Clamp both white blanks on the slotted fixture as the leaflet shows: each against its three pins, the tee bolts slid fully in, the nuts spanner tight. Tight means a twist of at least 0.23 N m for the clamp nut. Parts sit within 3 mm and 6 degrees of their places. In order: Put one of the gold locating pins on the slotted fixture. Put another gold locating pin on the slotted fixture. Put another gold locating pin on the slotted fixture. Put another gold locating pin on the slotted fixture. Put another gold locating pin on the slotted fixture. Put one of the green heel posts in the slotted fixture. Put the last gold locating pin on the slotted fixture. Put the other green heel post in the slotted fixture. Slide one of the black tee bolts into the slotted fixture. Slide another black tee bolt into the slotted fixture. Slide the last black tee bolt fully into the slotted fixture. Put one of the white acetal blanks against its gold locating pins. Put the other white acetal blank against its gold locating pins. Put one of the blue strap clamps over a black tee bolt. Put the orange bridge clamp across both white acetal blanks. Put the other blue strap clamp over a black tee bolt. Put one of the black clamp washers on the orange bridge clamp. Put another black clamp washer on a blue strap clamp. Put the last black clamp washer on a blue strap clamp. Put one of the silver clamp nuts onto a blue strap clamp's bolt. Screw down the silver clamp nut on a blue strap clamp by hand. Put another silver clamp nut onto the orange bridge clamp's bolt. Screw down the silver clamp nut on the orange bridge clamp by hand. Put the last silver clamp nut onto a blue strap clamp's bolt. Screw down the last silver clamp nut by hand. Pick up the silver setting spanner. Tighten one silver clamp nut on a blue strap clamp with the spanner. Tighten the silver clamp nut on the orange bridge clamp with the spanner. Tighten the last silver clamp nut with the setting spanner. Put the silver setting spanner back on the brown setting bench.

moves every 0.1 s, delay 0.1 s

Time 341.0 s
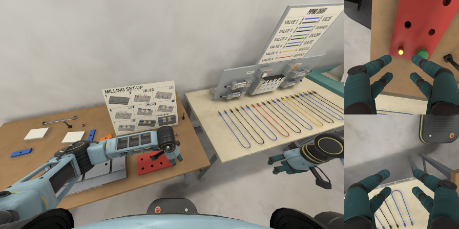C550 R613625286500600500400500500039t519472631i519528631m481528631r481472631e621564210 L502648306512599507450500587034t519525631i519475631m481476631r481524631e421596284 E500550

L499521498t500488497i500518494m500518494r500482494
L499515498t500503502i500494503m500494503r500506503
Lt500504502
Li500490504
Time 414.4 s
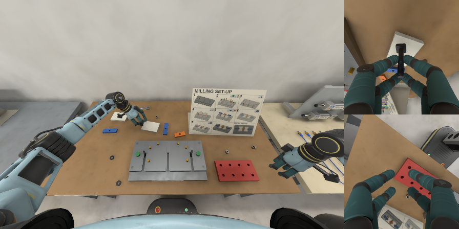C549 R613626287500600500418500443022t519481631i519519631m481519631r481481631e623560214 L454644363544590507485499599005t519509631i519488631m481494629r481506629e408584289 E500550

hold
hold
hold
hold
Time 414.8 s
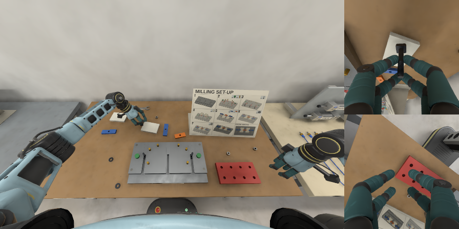C550 R613626286500600500418500443022t519481631i519519631m481519631r481481631e623559210 L454645361544590507485500599005t519509631i519488631m481494629r481506629e407584285 E500550

hold
hold
hold
hold
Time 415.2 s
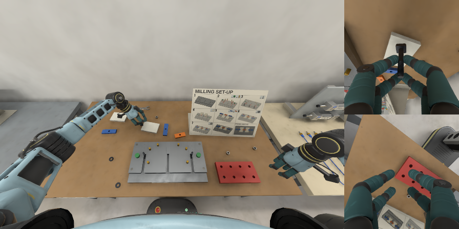C550 R613626286500600500418500443022t519481631i519519631m481519631r481481631e623559211 L454645362544590507485500599005t519509631i519488631m481494629r481506629e407584286 E500550

hold
hold
L500493498
L502486496
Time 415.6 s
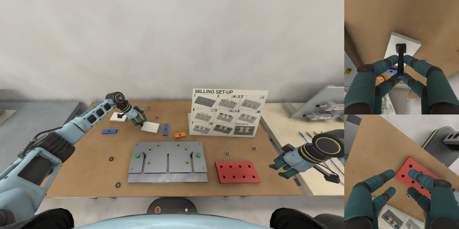C550 R613626286500600500418500443022t519481631i519519631m481519631r481481631e623559211 L454645362544590507485500599005t519509631i519488631m481494629r481506629e407584286 E500550

L505480489500501500500
L510477480
L516479469500502500500
L522483460500503500500
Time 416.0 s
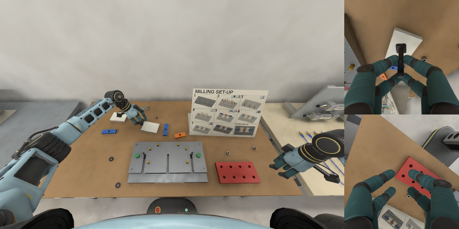C550 R613626286500600500418500443022t519481631i519519631m481519631r481481631e623559211 L456640359543590507485500599005t519509631i519488631m481494629r481506629e404582284 E500550

L527489451
L532494444500503499500
L534498439499503499500
L535499437499504499500
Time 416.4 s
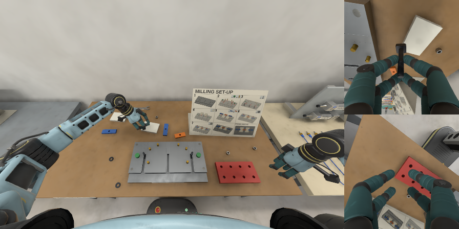C550 R613626286500600500418500443022t519481631i519519631m481519631r481481631e623559211 L463636346543590506488499599005t519509631i519488631m481494629r481506629e398583278 E500550

L536499436
L536500436499504500500
L536500437
L536500437499504499500
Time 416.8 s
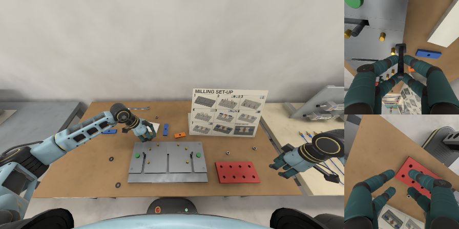C550 R613626286500600500418500443022t519481631i519519631m481519631r481481631e623559211 L474636327543590505491499600005t519509631i519488631m481494629r481506629e394584273 E500550

L536500437
L536500437499504499500
L535501438
L534504439500503500500
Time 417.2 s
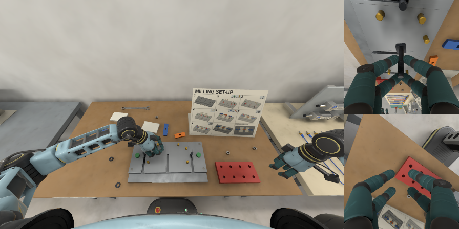C550 R613626286500600500418500443022t519481631i519519631m481519631r481481631e623559211 L485636308544590503494499600005t519509631i519488631m481494629r481506629e394587270 E500550

L531510445500503500500
L527516452500503499500
L520523464499503499500
L513527476
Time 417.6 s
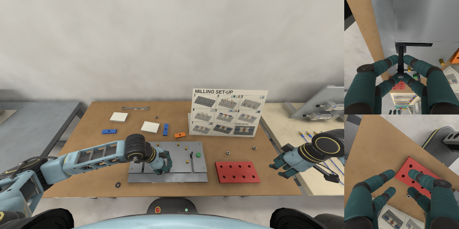C550 R613626286500600500418500443022t519481631i519519631m481519631r481481631e623559212 L496639290543590502497499600005t519509631i519488631m481494629r481506629e398593268 E500550

L506527487
L501523493
L499515497
hold
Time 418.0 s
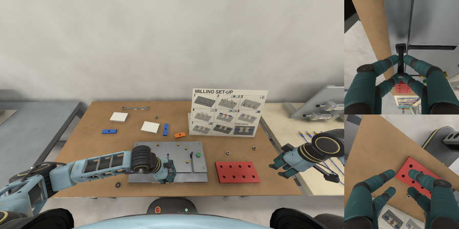C550 R613626286500600500418500443022t519481631i519519631m481519631r481481631e623559212 L499647285544590500499500600005t519509631i519488631m481494629r481506629e400597266 E500550

hold
hold
hold
L500501500501504500500
L500503501501508500500
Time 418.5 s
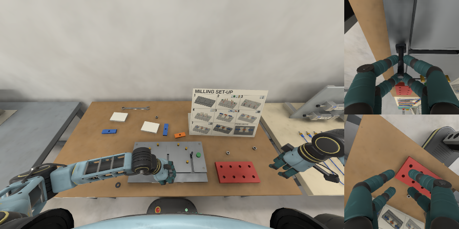C550 R613626286500600500418500443022t519481631i519519631m481519631r481481631e623559212 L499649284544590500499500600005t519509631i519488631m481494629r481506629e401598265 E500550

L500504502500508500500
L499504502
L499503501500502500500
hold
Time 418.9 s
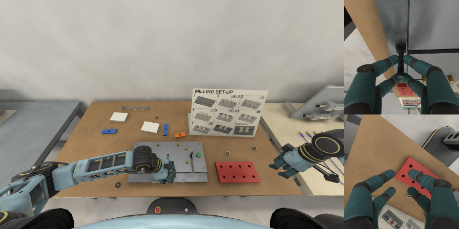C550 R613626286500600500418500443022t519481631i519519631m481519631r481481631e623559212 L499650285544590497506500600005t519509631i519488631m481494629r481506629e401597267 E500550

L499500499
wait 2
L499499499
L499499499500501500500i500512495
L498499501
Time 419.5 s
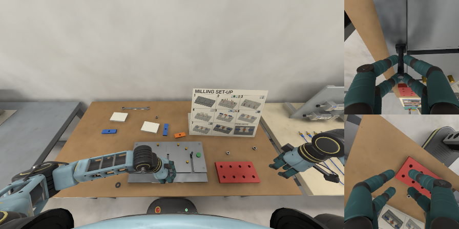C550 R613626286500600500418500443022t519481631i519519631m481519631r481481631e623559212 L499650285544590497507500600005t519509631i519488630m481494629r481506629e401597267 E500550

L499499502
L499499502
L499500502
L499500502
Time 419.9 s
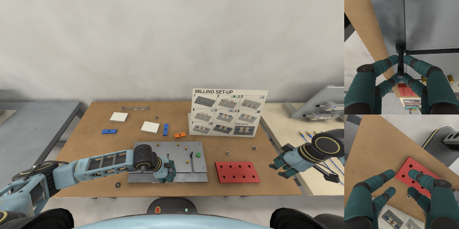C550 R613626286500600500418500443022t519481631i519519631m481519631r481481631e623559212 L499650286544590497507500600005t519509631i519488630m481494629r481506629e401597267 E500550

L499500502
L499500503
L499500503
hold
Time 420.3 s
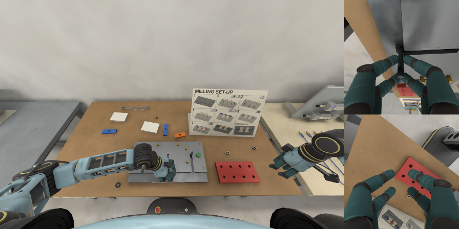C550 R613626286500600500418500443022t519481631i519519631m481519631r481481631e623559212 L499650287544590497507500600005t519509631i519488630m481494629r481506629e402597267 E500550

L499500501
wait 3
Lt500497499i500506498m500504499r500496499
Lt500501500i500501500m500501500r500501500
Lt500502500i500498500m500498500r500502500
Lt500504500i500496500m500496500r500504500
